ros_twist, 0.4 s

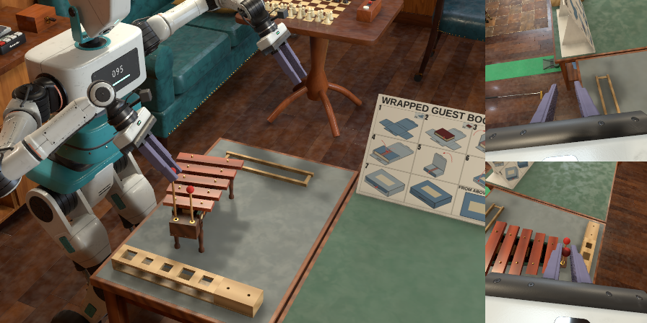R 501 -235 264, 60 18 -78, 28 -96 0, 18. L 534 391 253, 61 5 -79, 9 -100 0, 39. Base. Camera 1315 -1277 1196, -42 71 -57, 86 50 -1

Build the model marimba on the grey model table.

right_twist: {linear: {x: 0.000, y: 0.000, z: -0.011}, angular: {x: 0.02, y: -0.01, z: 0.00}}
right_gripper: {position: 0.008}
left_twist: {linear: {x: 0.000, y: 0.000, z: 0.000}, angular: {x: 0.00, y: 0.00, z: 0.00}}
left_gripper: {position: 0.039}
cmd_vel: {linear: {x: 0.000, y: 0.000}, angular: {z: 0.000}}
